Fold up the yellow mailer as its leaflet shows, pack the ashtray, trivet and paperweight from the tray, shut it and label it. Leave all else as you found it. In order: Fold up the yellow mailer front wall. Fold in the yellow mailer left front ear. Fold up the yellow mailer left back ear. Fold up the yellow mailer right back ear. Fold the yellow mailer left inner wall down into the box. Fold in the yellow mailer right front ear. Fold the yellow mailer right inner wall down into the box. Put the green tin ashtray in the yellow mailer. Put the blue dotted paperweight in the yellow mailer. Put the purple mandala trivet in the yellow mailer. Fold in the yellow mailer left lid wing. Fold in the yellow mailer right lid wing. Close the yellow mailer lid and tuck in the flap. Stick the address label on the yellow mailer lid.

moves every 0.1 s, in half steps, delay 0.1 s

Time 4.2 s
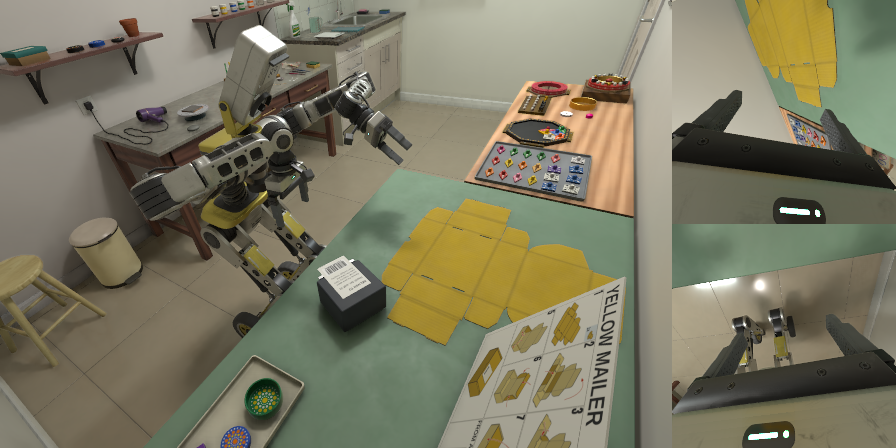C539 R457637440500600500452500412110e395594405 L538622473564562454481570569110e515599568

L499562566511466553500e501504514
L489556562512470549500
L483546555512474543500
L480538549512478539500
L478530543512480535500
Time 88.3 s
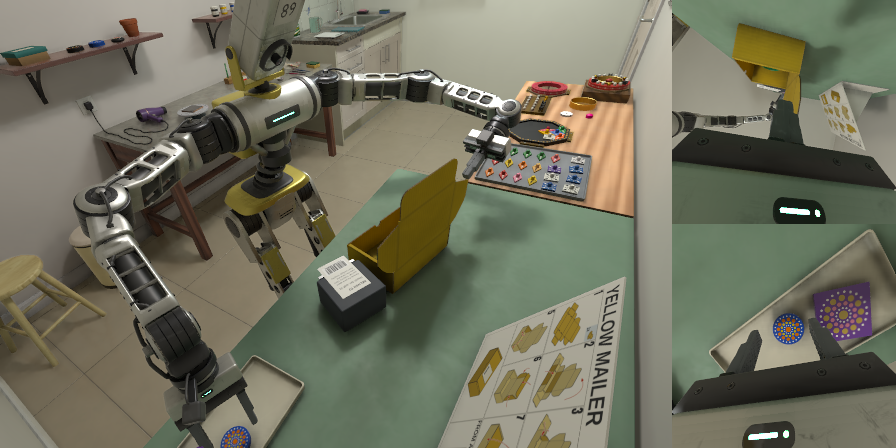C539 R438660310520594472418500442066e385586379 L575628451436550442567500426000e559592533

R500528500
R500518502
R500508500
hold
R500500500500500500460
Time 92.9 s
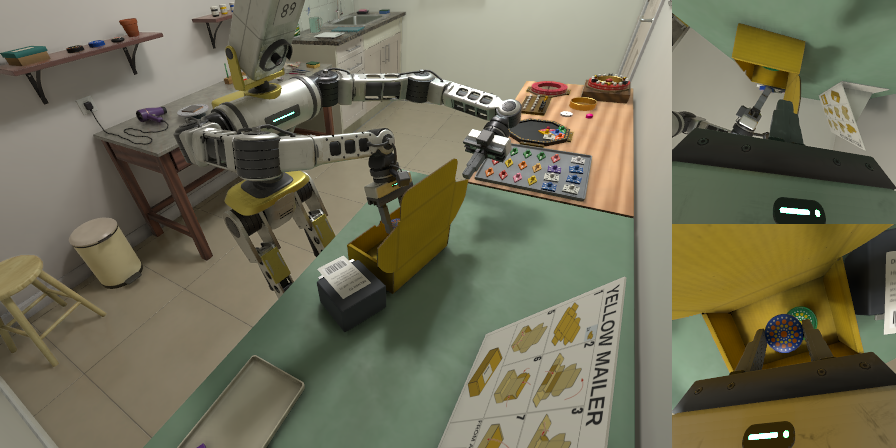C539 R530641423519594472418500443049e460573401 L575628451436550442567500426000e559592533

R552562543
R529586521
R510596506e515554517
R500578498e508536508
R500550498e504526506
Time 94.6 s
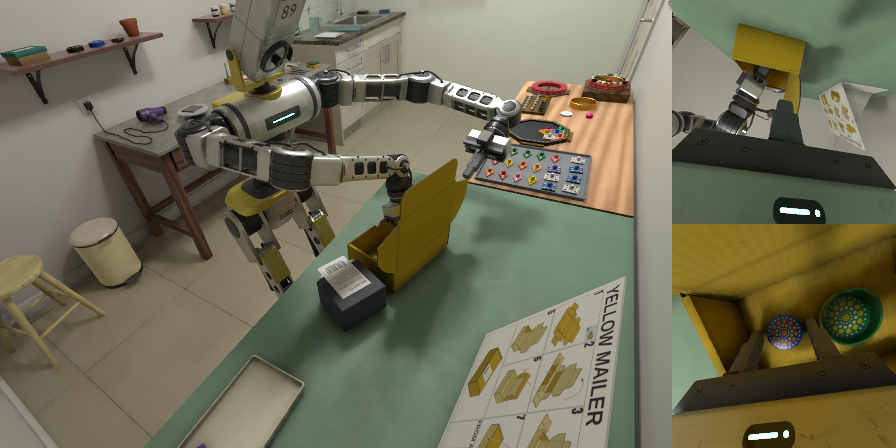C539 R537657428520594472418500442060e467583408 L575628451436550442567500426000e559593533

R481402485
R458430466
R435462445
R421484434
R417496432e419482436
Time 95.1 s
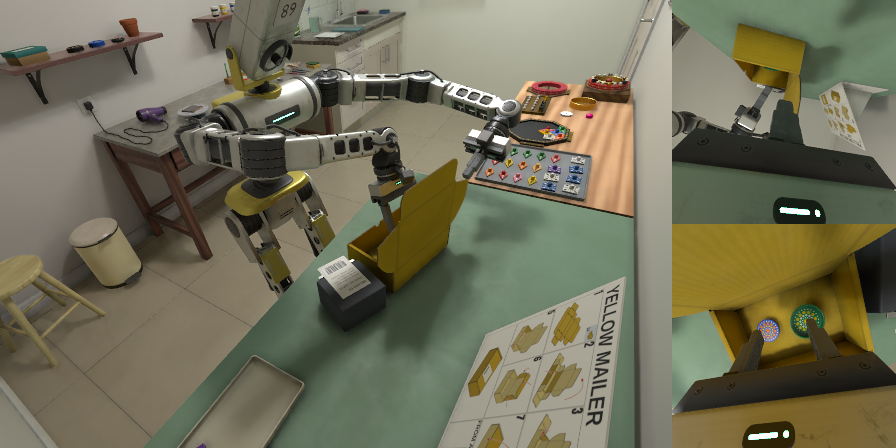C539 R524640418520594472418500442060e453572395 L575628451436550442567500426000e559593533

R417502432e417482444
R419500432
R419500432
R417502432
R417502432
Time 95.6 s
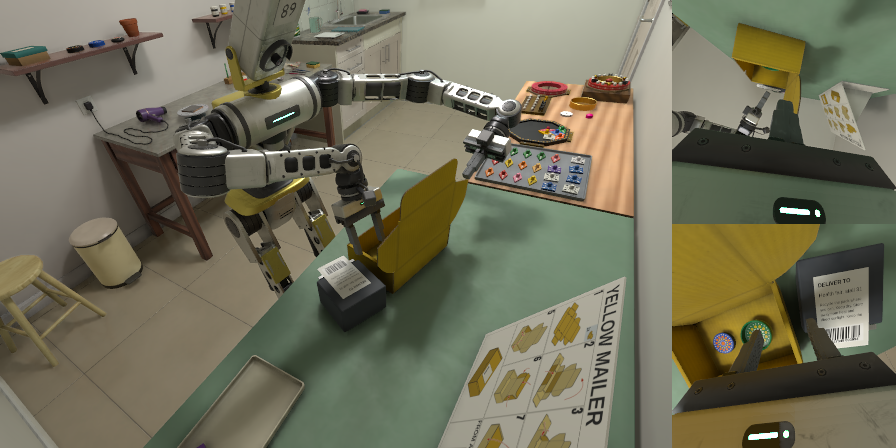C539 R501641400520594472418500442060e429570382 L575628451436550442567500426000e559593533

R419500432e399500475
R419500432e399500483
R421500430500502500500e400504491
R424502424
R430500420
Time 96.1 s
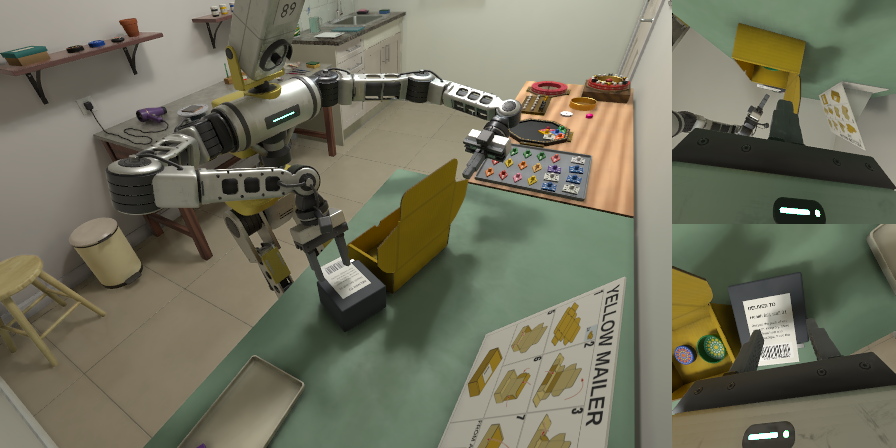C539 R480641381520594472418501443060e401572378 L575628451436550442567500426000e559593533

R434500417
R438500413498502502507
R440500411
R440500411500500500506e447510515
R440500411500500500500
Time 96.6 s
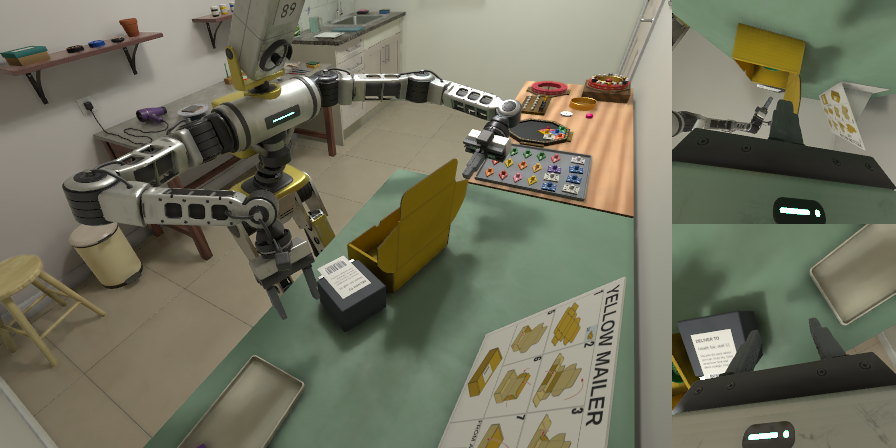C539 R463641358520594472418500443073e381576381 L575628451436550442567500426000e559593533

R440500411500500500506
R440500413
R440500413500502500507
R442500413
R440500411498500502506
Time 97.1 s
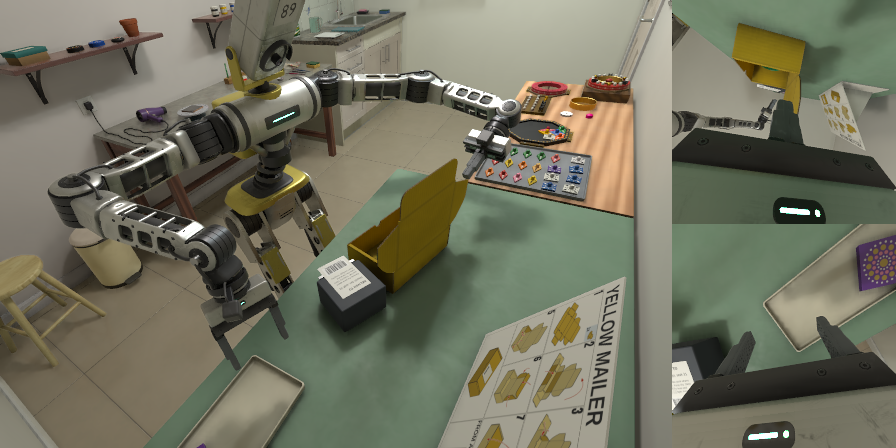C539 R447641334520594472417501444086e373580384 L575628451436550442567500426000e559593533

R440500411e498498502
R440498411498500500506e506498496
R442498411e514496495
R440502413
R440502411
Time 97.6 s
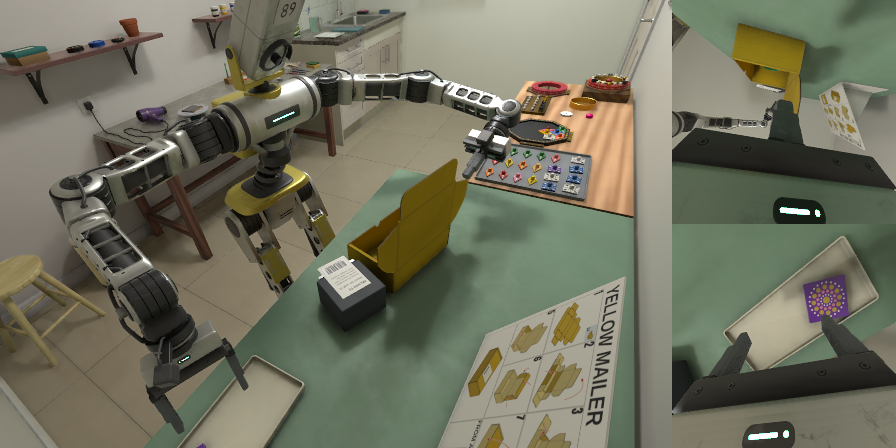C539 R430641311520594472417500444098e376579383 L574628451436550442567500426000e559593533

R444514415
R457546438500502500500
R474570463
R489554483
R496520494
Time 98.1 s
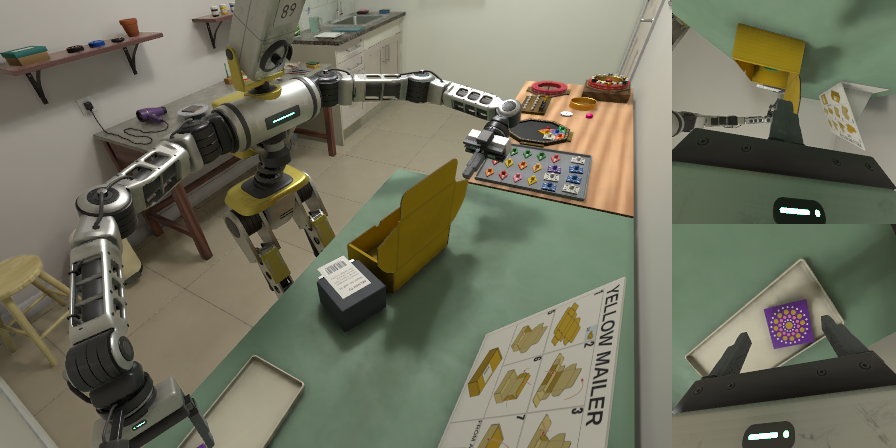C539 R421651297520594472417501444098e385584379 L575628451436550442567500426000e559593533

hold
R500500500
R500506500
R502532500500498502500
R502560500
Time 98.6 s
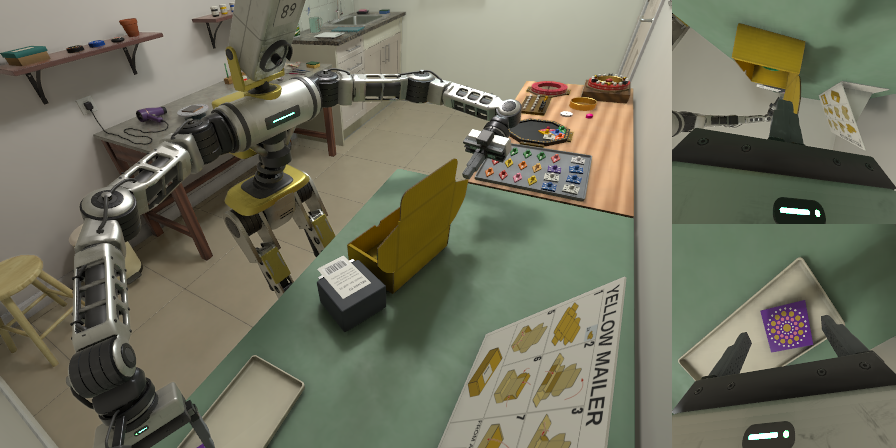C539 R421654297519594472417500444098e387587379 L575628451436550442567500426000e559593533

R502562498
R500544498
R500526500
R500516502
R500508500
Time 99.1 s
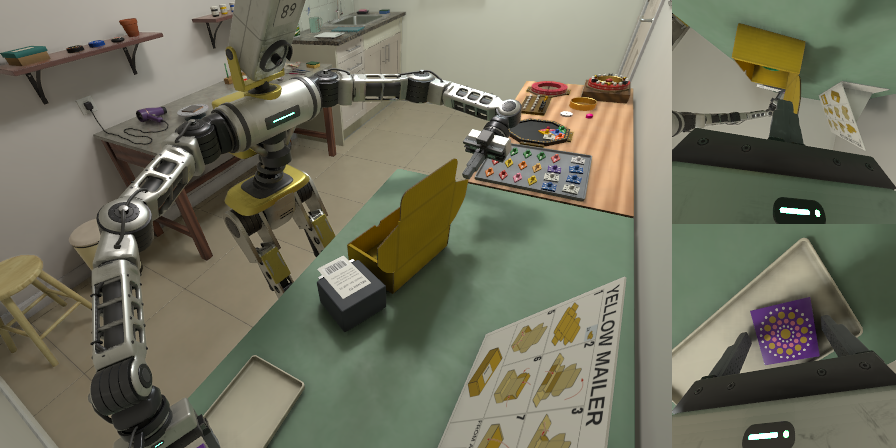C539 R421665297519594472417500443098e391593378 L575628451436550442567500426000e559593533

hold
hold
hold
R500500500500500500460
R500500500500500500460
R500500500500500500460
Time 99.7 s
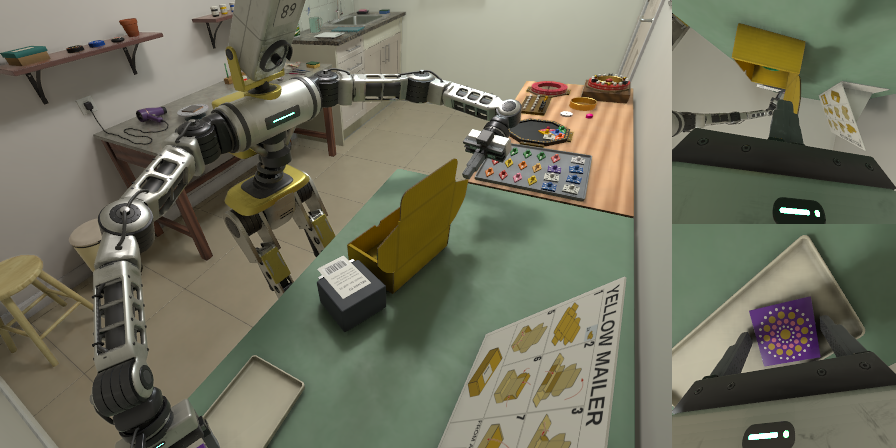C539 R421666296519594472418500443078e391593378 L575628451436550442567500426000e559593533

R498500500500500500490
R500496500500500500490
R500490500500500500490
R500468500
R498438500e482462501
R500438502
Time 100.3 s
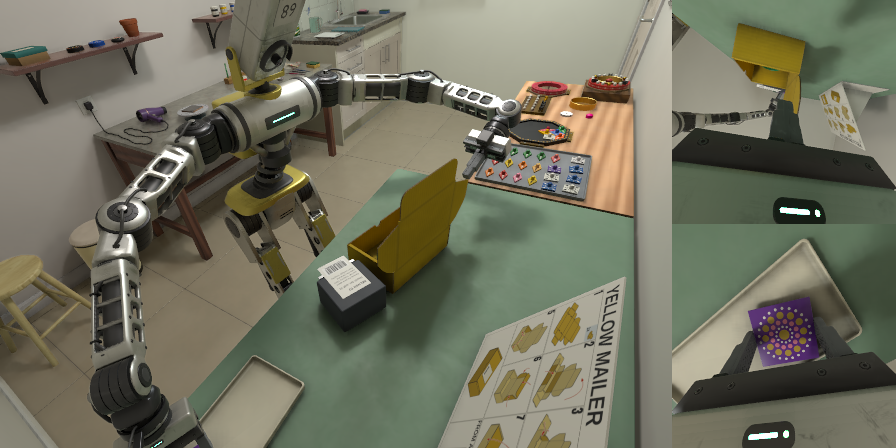C539 R421661296519594472418500443078e389589378 L575628451436550442567500426000e559593533

R502466502
R500494500
hold
hold
R504456504
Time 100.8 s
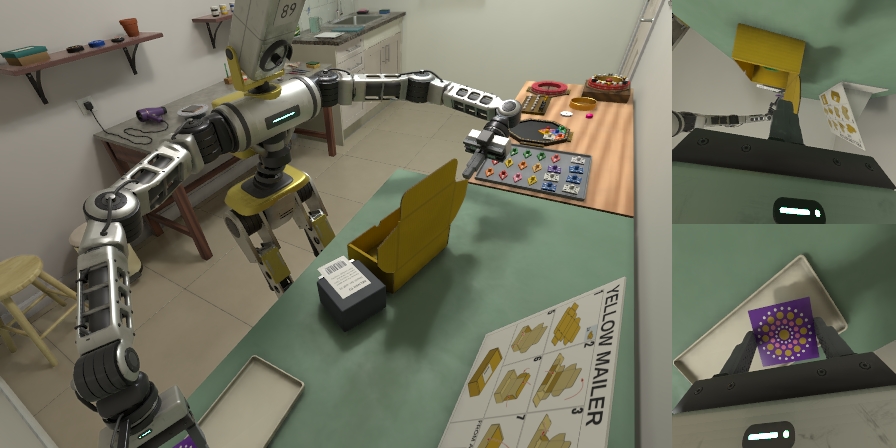C539 R421654296519594472418500443078e388586379 L575628451436550442567500426000e559593533

R509420512
R526426541
R545462568
R556486583
R558496587e467488514
